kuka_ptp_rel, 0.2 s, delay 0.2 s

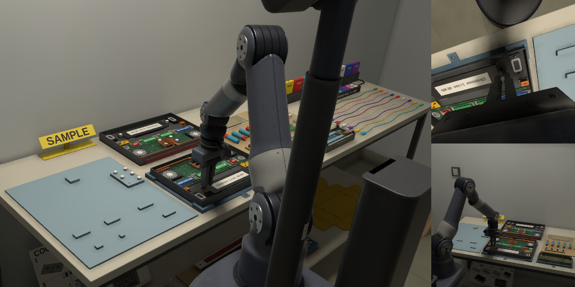R joints 25 38 96 0 46 -26, 443 -181 56, 1 0 -100, -1 100 0, 10. Torso joints 492. Base. Camera -409 768 809, 59 -67 -44, -71 -70 10

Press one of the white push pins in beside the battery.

PTP_REL {A1 -0.03, A2 0.50, A3 0.01, A4 0.00, A5 -0.51, A6 0.03}
GRIP(6.3)
